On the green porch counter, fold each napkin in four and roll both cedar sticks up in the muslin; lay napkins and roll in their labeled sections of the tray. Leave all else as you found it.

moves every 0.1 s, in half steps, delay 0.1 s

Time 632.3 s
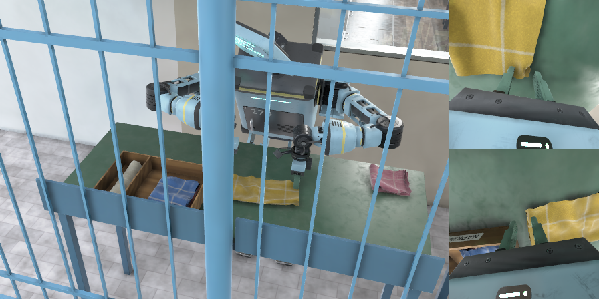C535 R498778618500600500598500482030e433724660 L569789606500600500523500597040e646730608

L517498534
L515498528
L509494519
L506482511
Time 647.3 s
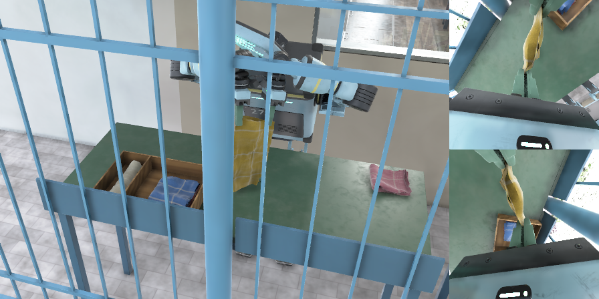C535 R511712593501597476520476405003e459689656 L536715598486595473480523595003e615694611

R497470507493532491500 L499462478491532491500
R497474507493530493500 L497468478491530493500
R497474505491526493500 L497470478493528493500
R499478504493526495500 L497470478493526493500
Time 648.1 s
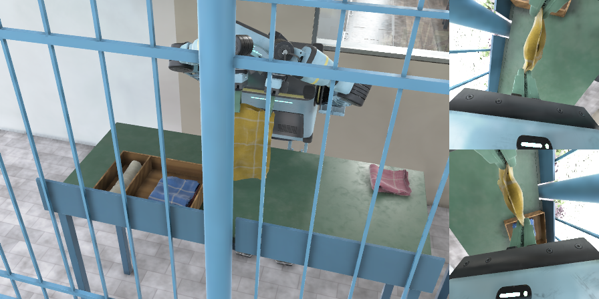C535 R510702596498594465477466409003e458683661 L535702589484594469523534591003e610690613

hold
hold
hold
B500499500
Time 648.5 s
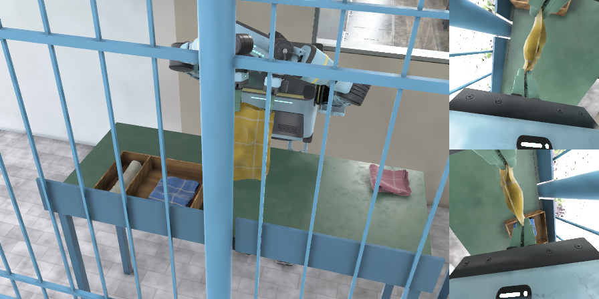C535 R510701595498594465475466409003e458682661 L535701589484594469525535591003e609689614

B500496500
B500492500
L498500500 B500488500
B500484500
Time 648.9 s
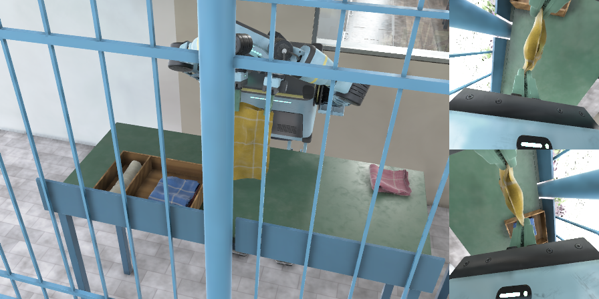C535 R509701596498594465476466409003e457682661 L534701589484594469524534591003e608689614

B500479500
B501475500
B501472499
B500470499
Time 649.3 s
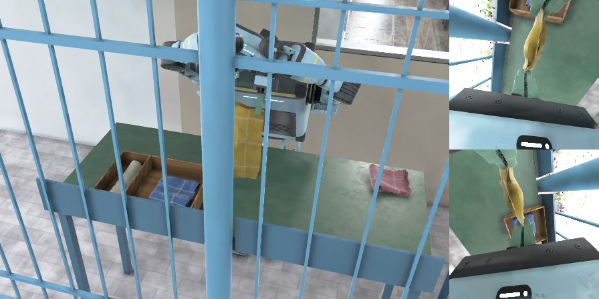C535 R500701598498594465476466409003e449682664 L526701591484594469524534591003e600690616

B500467500
B501465500
B501463500
B500462499
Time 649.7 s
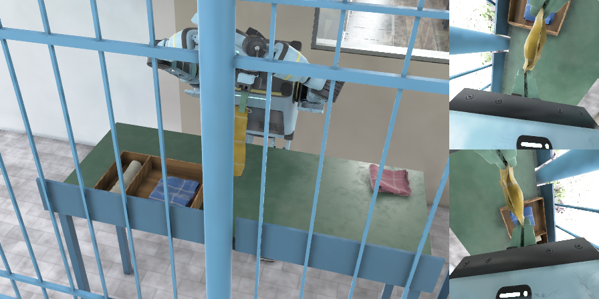C535 R487701602498594465475466409003e435682667 L512701595484594469525535591003e586689620

B500462499
B501462500
B501463500
B500464500
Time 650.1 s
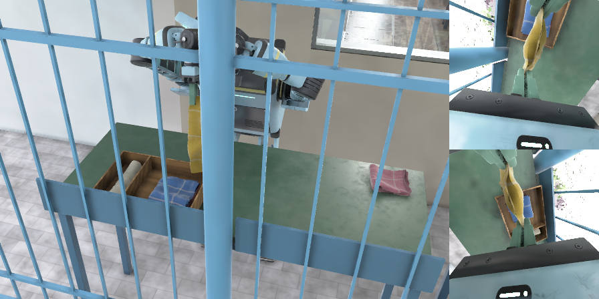C535 R470701606498594465475466409003e419682672 L495701599484594469525535591003e570689624

B500465499
B501467499
B501470500
B500473500
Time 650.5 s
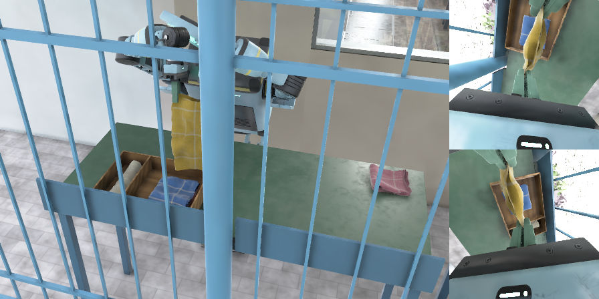C535 R455701610498594465475466409003e404682676 L480701603484594469525535590003e555689628

B500476500
B500480500
B500484500
B500488500
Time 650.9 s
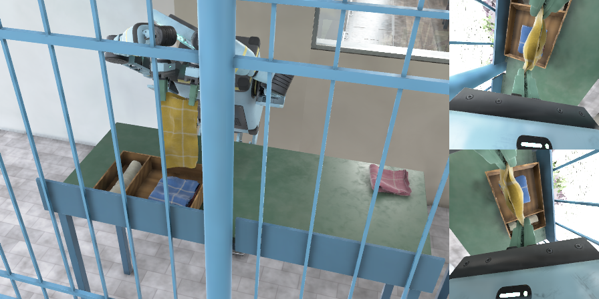C535 R445701613498594465475466409003e394682678 L470701606484594469525534590003e545689630

B500493500
B500497500
hold
hold
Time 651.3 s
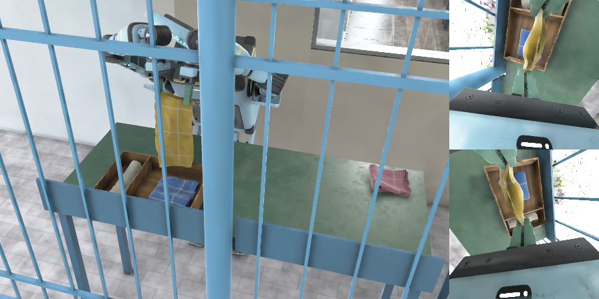C535 R441701614498594465475466409003e390682679 L466701607484594469525534591003e541689631

hold
hold
R504512501502500500500 L504512501502500500500
R510526500 L510526502504500499500
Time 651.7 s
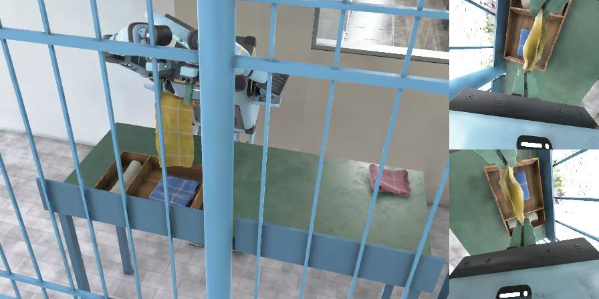C535 R442701614498594465475466409003e390682679 L467701607484594469525534591003e541689631

R510532500504500497500 L512532500504500499500
R508530499 L510530498504500499500
R504528499504500497500 L506528499504500499500
R501528496 L502528498504500499500
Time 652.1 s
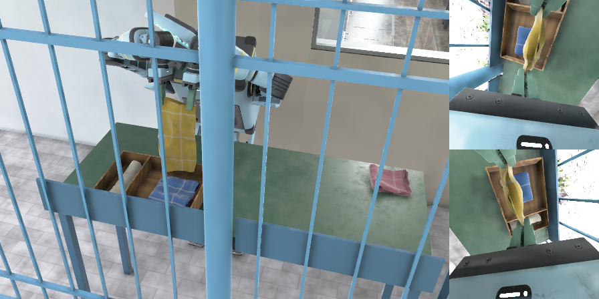C535 R444707614499594467475468409003e389685678 L469707607484594471525532591003e544693629

R498528488 L498528488
R495528481502500500500 L495528481
R492530475 L492528475502502500500
R492530473502500500500 L492530473
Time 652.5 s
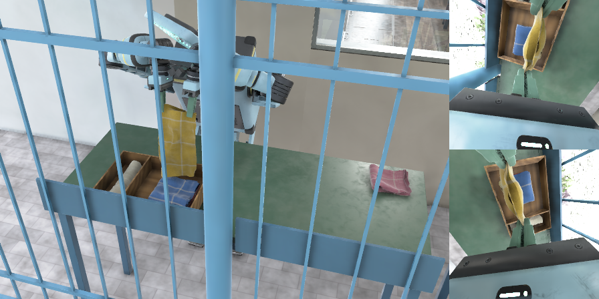C535 R443713611500595469475470408003e388688676 L469713605484595473525530592003e545697627

R492528473e503510491 L492532473502500500500
R492530473 L492530475
R492530473500500500500 L492530473
R491530471 L491530471
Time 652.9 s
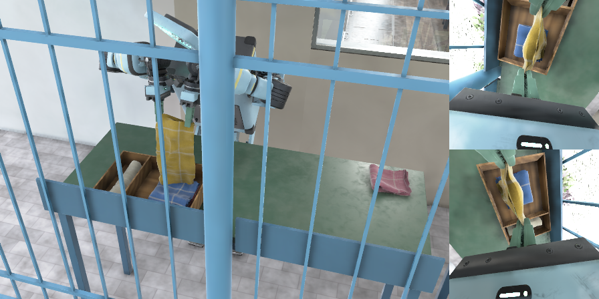C535 R442720606500595470475471408003e389691673 L467720599484595475525529592003e544701625

R491532469502500500500 L491532469502500498500e491510497
R491532469 L491532467
R491534467 L491530467
R490532465 L491534467
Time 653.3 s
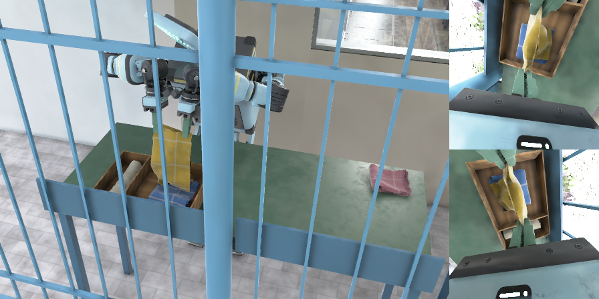C535 R440726599500596471475472407003e390696670 L465726592485596475526528593003e541704624

R490534463 L490534463
R488532461 L490534459
R487532457 L487532457
R487532455e520514485 L487532457
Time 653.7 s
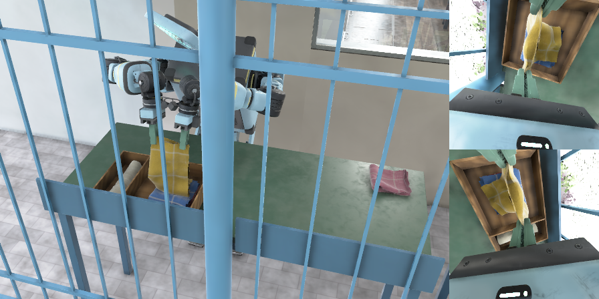C535 R438734591500596471475472407003e392700667 L463733584485596475526528593003e538708623

R487532457 L487530457
R488530461 L490532459
R488532465 L490532465
R491534471 L491532471
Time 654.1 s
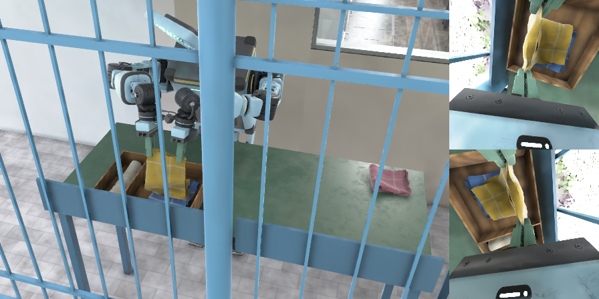C535 R435740582500596471475472407003e397704663 L460740575485596475526528593003e533712623

R495534481500500500500 L493534481500500500500
R496536488502500500500 L496536488502500500500
R499536494504500497500 L499540496504500499500
R500540498506500497500 L500540500506500499500e502516498
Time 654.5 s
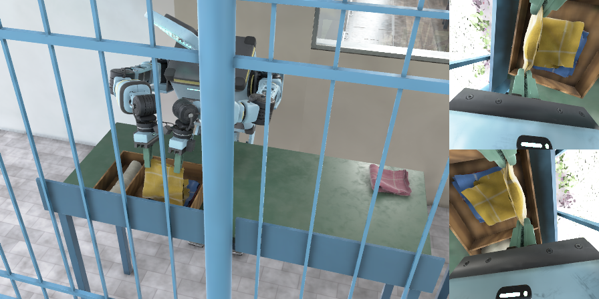C535 R434748577500596472475473407003e399709661 L459748570485596476526527593003e530716622

R501538504506500499500 L503538504508500499500e502510498
R504536512508500499500 L504534510508500497500e502514498
R505530521508502497500 L507530519508500497500e509516494
R506528527508502497500 L508526527508500499500
